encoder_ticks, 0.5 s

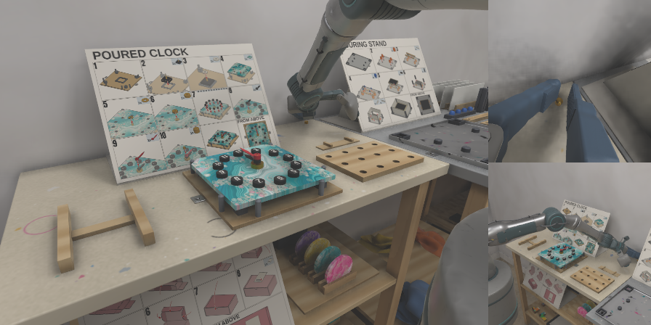R joints 44 78 51 -109 23 -66, 633 -703 21, 32 -81 -49, -89 -43 13, 17. Torso joints 212. Base. Camera 175 235 280, 57 -72 -39, -79 -62 -2
2547,2938,2625,810,2304,1302,17,212,0,0,2048

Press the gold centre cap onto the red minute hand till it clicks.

2543,2975,2581,818,2309,1291,17,212,0,0,2048
